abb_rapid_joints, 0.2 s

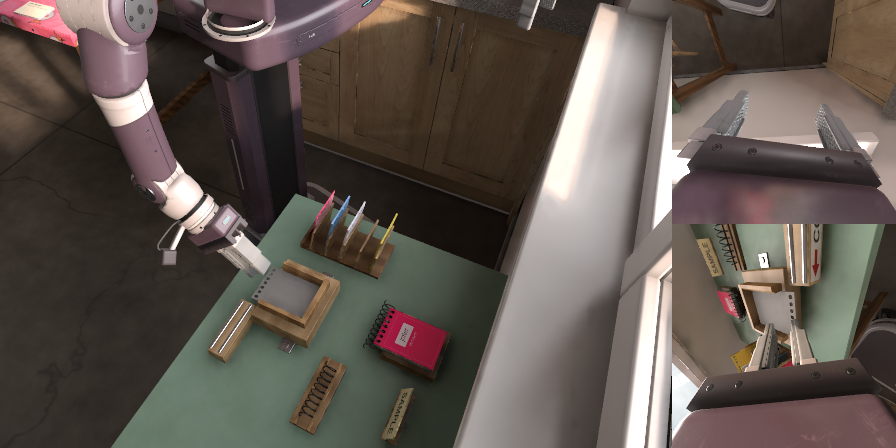R joints 70 47 48 85 94 44 88, 315 -432 72, 67 20 -72, -68 -24 -70, 22. L joints 19 21 18 106 0 36 -19, 408 309 273, 0 0 -100, 0 100 0, 94. Torso joints 822. Base. Camera 723 -688 796, -40 46 -79, 75 66 0
T_ROB_R: MoveAbsJ [69.9,47.3,47.7,85.3,93.8,44.1,87.6], vmax, fine, tool0;
T_ROB_R: g_MoveTo 21.9;
T_ROB_L: MoveAbsJ [19.3,20.8,17.7,106.1,0.0,35.6,-19.3], vmax, fine, tool0;
T_ROB_L: g_MoveTo 94.0;
Set_torso [821.8];
Set_base [0.0,0.0,0.0];

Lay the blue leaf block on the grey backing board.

T_ROB_R: MoveAbsJ [64.6,41.4,44.2,90.4,81.2,39.7,87.4], vmax, fine, tool0;
T_ROB_L: MoveAbsJ [19.3,20.9,17.6,106.0,0.0,35.6,-19.3], vmax, fine, tool0;
